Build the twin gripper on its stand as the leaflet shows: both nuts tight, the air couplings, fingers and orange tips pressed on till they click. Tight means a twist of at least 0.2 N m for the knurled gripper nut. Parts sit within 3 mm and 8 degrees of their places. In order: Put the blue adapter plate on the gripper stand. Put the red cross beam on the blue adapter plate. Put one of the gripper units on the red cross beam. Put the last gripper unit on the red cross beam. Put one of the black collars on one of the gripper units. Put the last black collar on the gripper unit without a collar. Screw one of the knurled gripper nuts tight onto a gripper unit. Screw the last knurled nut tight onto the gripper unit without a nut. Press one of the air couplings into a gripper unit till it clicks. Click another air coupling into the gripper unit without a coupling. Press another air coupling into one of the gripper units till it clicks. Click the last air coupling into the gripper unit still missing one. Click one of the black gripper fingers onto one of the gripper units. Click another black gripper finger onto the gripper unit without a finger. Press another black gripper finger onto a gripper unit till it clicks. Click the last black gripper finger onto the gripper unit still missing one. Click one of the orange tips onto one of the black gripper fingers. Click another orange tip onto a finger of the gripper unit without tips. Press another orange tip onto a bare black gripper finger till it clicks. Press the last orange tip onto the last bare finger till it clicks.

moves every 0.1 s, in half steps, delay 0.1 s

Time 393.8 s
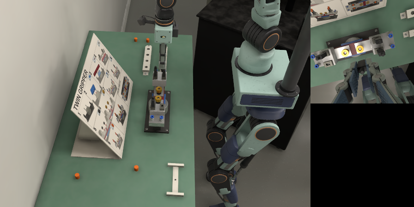C547 R512725510500600500506500600016e588613525

R499530399
R498540407
R496548421499500502500
R497548448
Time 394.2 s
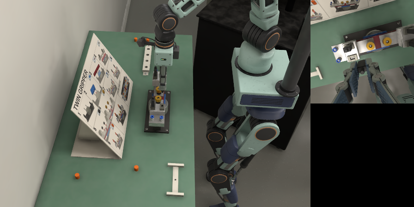C547 R512734490500600501506499600016e581616517

R498542475
R500524491e490506483
R499506497
hold
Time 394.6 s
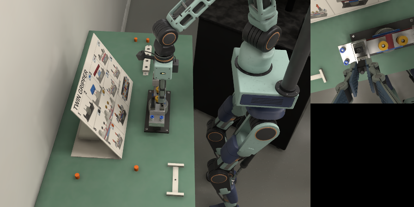C547 R512739486500600500506500600016e578618513

hold
R499500502
hold
R502504501
R504508502500502500500
